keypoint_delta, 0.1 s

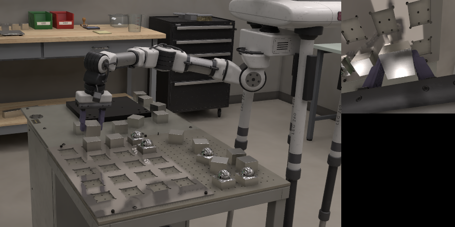R -247 522 1542, -9 99 4, -89 -7 -46, 51. Base. Camera 619, 1 29 96, 100 -4 0

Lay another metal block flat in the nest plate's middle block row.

R500499500491499496509500505 B495526499
